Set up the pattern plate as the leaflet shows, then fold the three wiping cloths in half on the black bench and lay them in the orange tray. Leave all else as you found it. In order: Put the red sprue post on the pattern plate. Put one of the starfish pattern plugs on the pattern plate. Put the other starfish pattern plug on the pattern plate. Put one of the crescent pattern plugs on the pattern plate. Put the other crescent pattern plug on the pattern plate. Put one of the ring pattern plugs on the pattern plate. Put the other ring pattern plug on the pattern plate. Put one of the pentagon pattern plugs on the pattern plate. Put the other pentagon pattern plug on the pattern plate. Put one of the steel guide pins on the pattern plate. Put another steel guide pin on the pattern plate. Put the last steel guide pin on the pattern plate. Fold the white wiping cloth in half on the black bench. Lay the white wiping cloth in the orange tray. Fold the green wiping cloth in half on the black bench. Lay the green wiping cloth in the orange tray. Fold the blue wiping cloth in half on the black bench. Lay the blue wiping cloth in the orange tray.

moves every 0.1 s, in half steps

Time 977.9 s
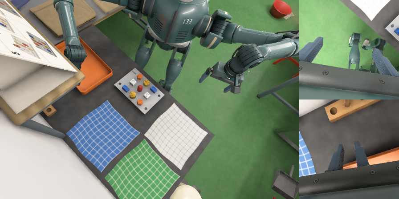C568 R429679328462587469437500578024e434616417 L597642327500600501406500534110e665598357

R453500487499476502500
R471500492500484500500
R485500494
R496500498
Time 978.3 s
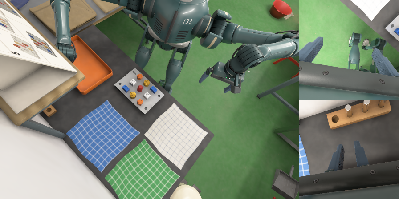C568 R423679327465587465430500571024e433618419 L597642327500600501406500534110e665598357

R500500500499500502500
R502500501
hold
R498500499
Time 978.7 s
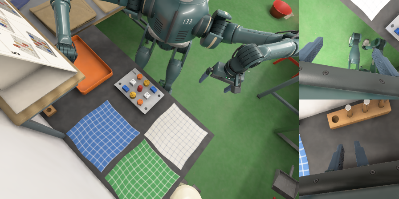C568 R423679327464586465430500571024e432618419 L597642327500600501406500534110e665598357

R494500495
R488502489
R476502481
R465504475500498500500
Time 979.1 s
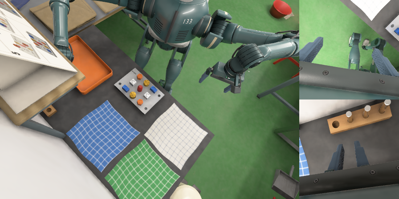C568 R419680323464586465430500571024e433618417 L597642327500600501406500534110e665598357

R457506471
R454504467500498500500
R455504470
R462504474
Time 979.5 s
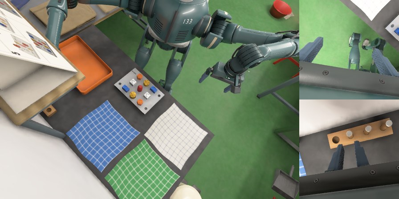C568 R409681317465587464429500570024e435621411 L597642327500600501406500534110e665598357

R472502481
R481502488
R492500494
hold
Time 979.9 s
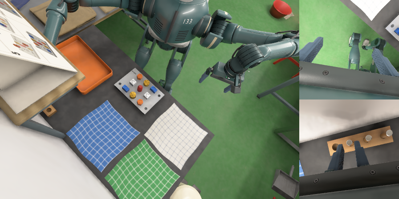C568 R406681314465586464429500570024e436622407 L597642327500600501406500534110e665598357

hold
R498502499
R498506499
R497510496
R496514495
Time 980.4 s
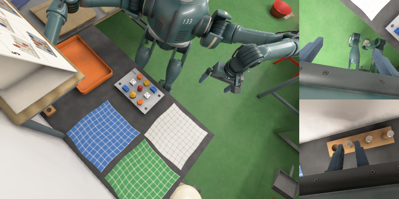C568 R405683314465586464429500570024e436623407 L597642327500600501406500534110e665598357

R495518497
R493520496
R494518495
R496516495
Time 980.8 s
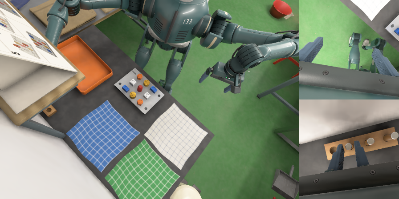C568 R404687313465586464429500570024e437625405 L597642327500600501406500534110e665598357

R496512498
R498506499
hold
R500500500
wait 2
R500500500500500500476
hold
